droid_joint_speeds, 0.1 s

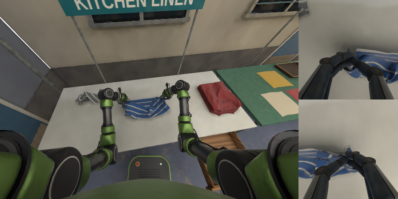R joints 0 17 98 43 -100 87, 616 -139 916, 32 5 -95, 16 -99 1, 0, tips 0 -8 145, 12 0 146, -12 3 146. L joints 7 8 110 39 -95 98, 570 213 916, 32 6 -95, 17 -99 -1, 0, tips 0 8 142, 12 0 145, -12 -2 145. Torso joints 625. Base. Head 0 55. Camera 106 0 1620, 57 0 -82, 0 -100 0

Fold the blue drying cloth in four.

[0.00, 0.00, 0.05, 0.02, 0.00, 0.00, 1.00, 0.000, 0.000, 0.000, 0.000, 0.000, 0.000, 0.000, 0.000, 0.000, 0.01, -0.01, 0.07, 0.01, 0.00, -0.01, 1.00, 0.000, 0.000, 0.000, 0.000, 0.000, 0.000, 0.000, 0.000, 0.000, 0.000, 0.000, 0.000, 0.00, 0.00, 0.00]
